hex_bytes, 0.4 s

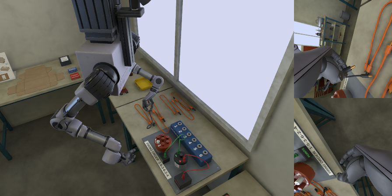R -149 1074 749, 56 27 78, -18 96 -20, 29, tips 15 24 124, 22 69 125, 5 69 125, -11 40 66, -27 38 59. L -39 1025 1095, 15 81 -57, 98 -7 17, 8, tips 14 -35 124, 21 -58 126, 5 -58 124, -12 -43 56, -28 -41 51. Base. Camera 1983, -4 64 77, 100 6 0

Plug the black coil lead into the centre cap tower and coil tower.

6EB7A28A79A77F2B2EB298008008008008008008008008008008008008008008006DD76D8087EE73C7D8FFF800800800800800800800800800800800800800800800800800800
